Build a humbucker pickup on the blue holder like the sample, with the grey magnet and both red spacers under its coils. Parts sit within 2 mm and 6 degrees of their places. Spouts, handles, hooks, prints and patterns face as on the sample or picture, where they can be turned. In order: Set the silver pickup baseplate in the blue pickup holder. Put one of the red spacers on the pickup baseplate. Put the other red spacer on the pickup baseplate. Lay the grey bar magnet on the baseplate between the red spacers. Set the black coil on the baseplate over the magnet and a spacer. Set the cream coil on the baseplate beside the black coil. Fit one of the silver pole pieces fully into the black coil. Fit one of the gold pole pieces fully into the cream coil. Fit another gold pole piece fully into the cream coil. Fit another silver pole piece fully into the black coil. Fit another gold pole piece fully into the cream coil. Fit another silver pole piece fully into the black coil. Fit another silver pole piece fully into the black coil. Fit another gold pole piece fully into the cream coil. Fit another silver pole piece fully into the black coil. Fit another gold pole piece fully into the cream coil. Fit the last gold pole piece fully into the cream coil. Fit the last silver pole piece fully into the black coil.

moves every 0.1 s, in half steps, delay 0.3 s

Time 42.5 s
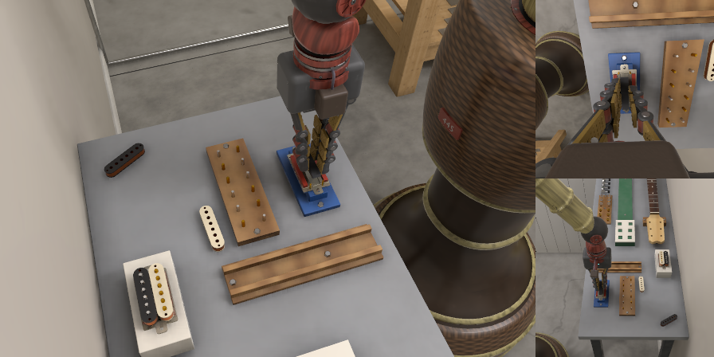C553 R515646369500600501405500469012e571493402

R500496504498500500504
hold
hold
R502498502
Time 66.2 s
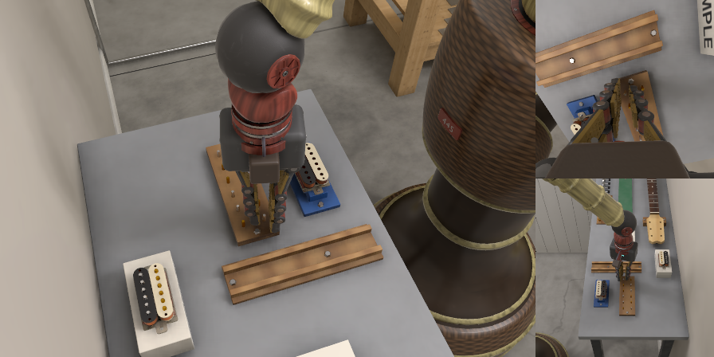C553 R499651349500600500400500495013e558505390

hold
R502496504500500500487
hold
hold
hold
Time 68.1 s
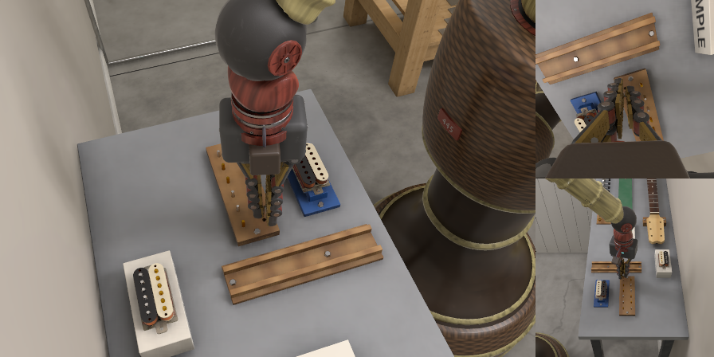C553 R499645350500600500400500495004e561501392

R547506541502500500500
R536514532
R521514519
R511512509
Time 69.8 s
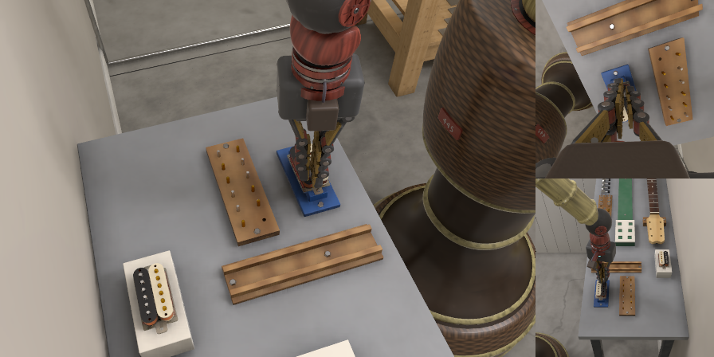C553 R514643362500600500400500495004e571493399

R502508504
R502506504
hold
hold
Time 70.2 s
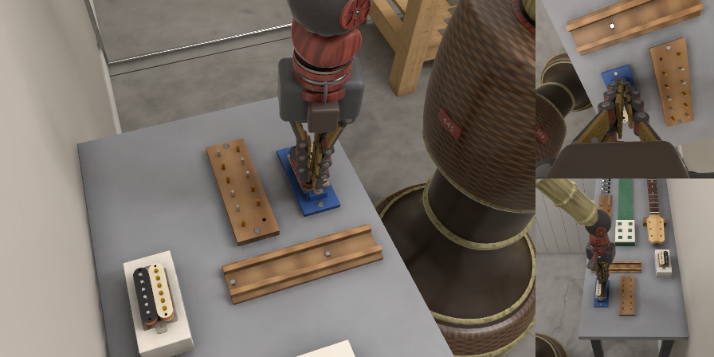C553 R514644362499600500400499495004e570494399

R502500502500500500510
R500496502500500500505
hold
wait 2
R502494502498498500500
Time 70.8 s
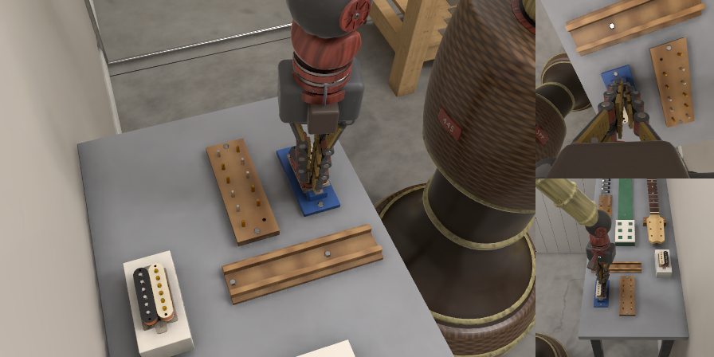C553 R514644362500600501400500495004e570494399

R502492504496486498500
R502488504492472499500
R502486504490466499500
R502486504490466499500
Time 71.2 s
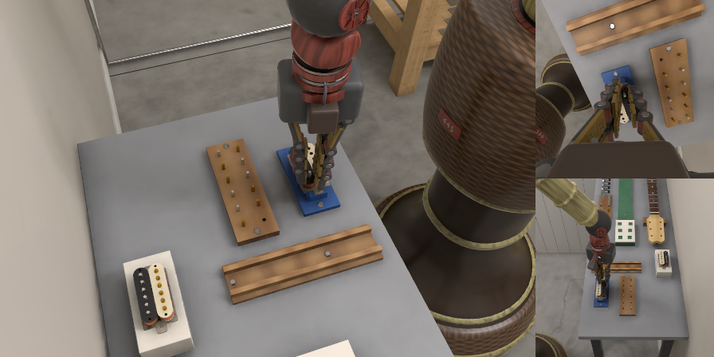C553 R514644362500600500400500493011e570494399

R500490504494478498500
hold
hold
hold
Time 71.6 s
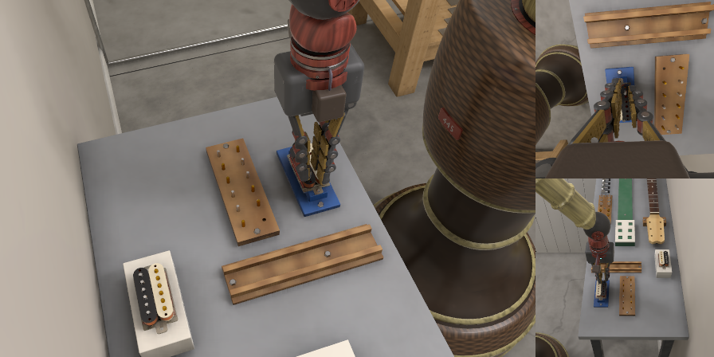C553 R515642363502600494405500470011e571493402

R502496502500500500489
hold
hold
hold
hold
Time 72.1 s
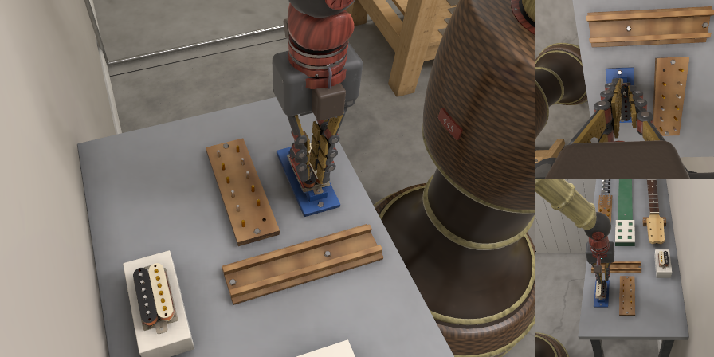C553 R515642363502600494405500469011e571493402

hold
hold
hold
hold
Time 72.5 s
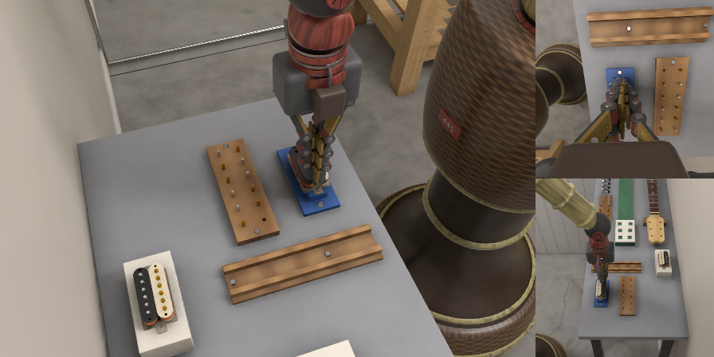C553 R515642363502600494405500469000e571492402

R500500504
R500504504
R502508504
R502512502
R504518502
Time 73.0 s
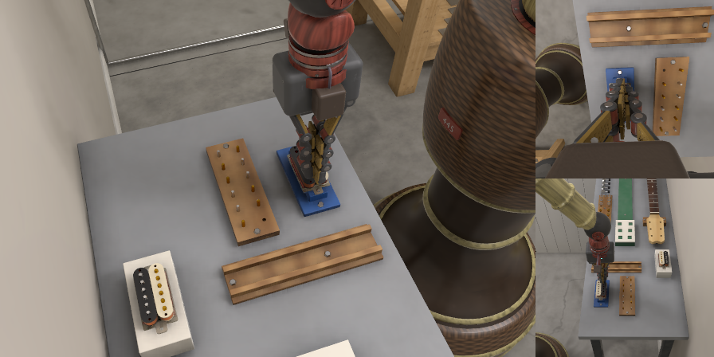C553 R515642363502600494405500469000e571493402

R504524504
R506522504
R506518504
hold
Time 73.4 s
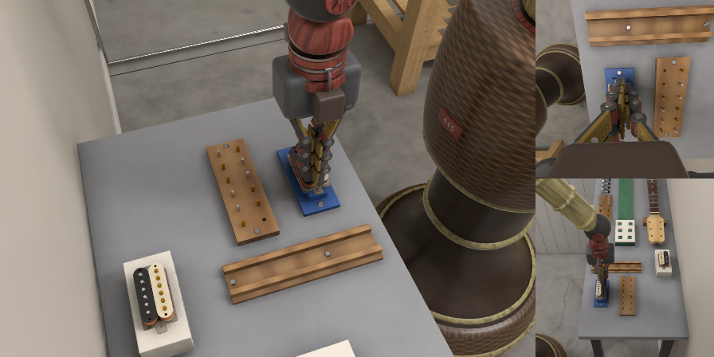C553 R514644363502600494405500469000e570494401

hold
R504498504500500498510
R498482500500502498507
R475464486500508500500
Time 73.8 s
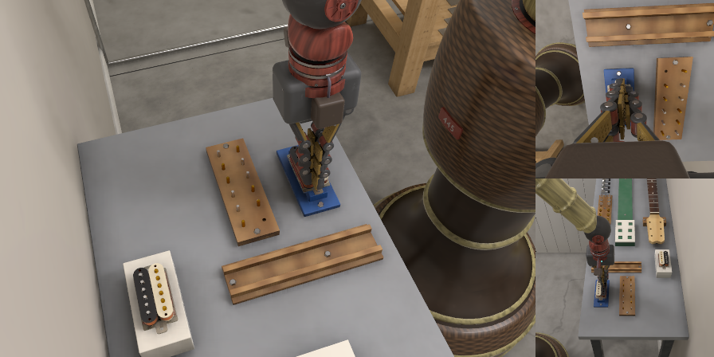C553 R514646363501600494405499469000e569494401

R450454467502516502500
R427468453506522502500
R414494445508524501500
R421522451506522502500
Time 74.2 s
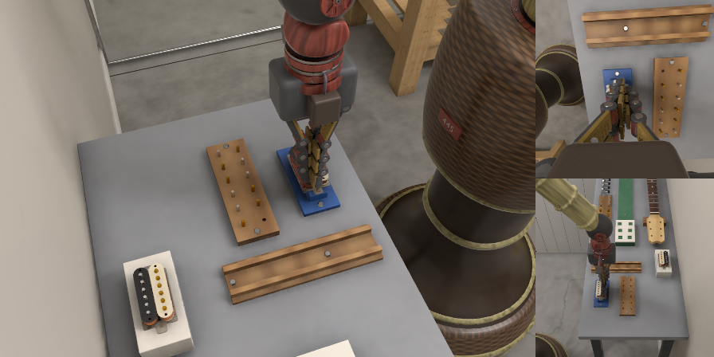C553 R512642361502600494404500471000e570494401

R439540462504520502500
R471546482502514502500
R490544495500508502500
R502534502
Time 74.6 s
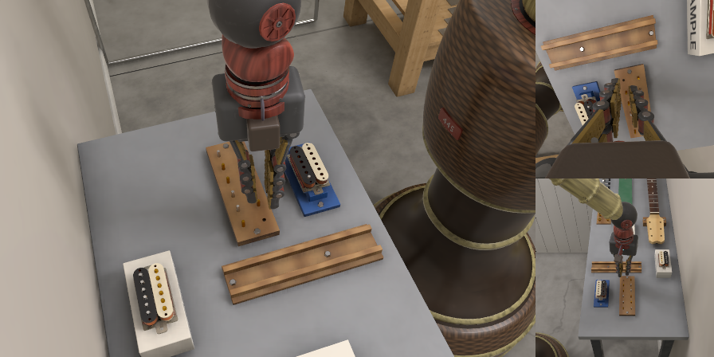C553 R496641350501600499401501487013e561500393

R502522504500502502500
R500508502
hold
hold
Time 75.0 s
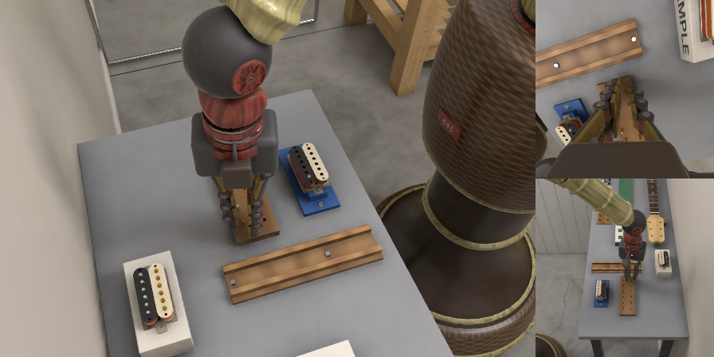C553 R492651347501600500400501494013e554508389

hold
R502496504498500500487
hold
hold
hold
